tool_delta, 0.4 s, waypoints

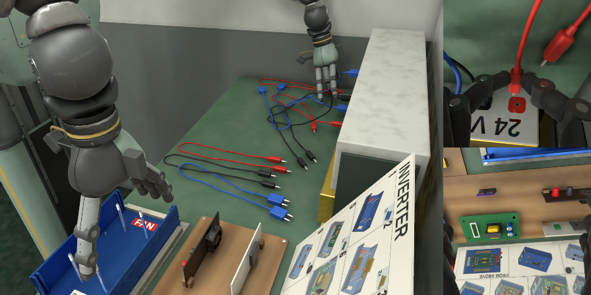R -158 352 338, 0 100 0, 42 0 91, 126, tips 0 -75 145, 23 74 147, 0 74 147, -23 74 147. L 334 526 1071, 27 94 -22, 49 7 87, 8, tips 0 12 145, 23 -83 143, 0 -13 147, -23 -77 145. Base. Camera 567, -4 57 82, 100 7 0

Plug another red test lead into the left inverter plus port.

R501500500500500500500 L486502505497498493492t500483492i500496498m500527486r500501501
